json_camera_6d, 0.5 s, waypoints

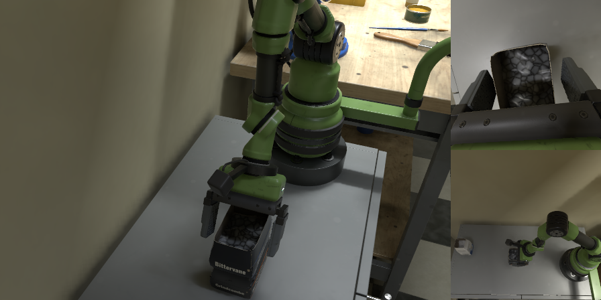R 23 132 647, -18 98 12, -94 -21 28, 94. Camera 587, 0 -79 -61
{"arm": {"position": [0.023, 0.132, 0.647], "rotation": [-0.299, 0.062, -0.952, -0.936, -0.212, 0.280], "gripper": 0.094}}

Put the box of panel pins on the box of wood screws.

{"arm": {"position": [0.036, 0.038, 0.619], "rotation": [-0.298, 0.059, -0.953, -0.929, -0.246, 0.275], "gripper": 0.094}}
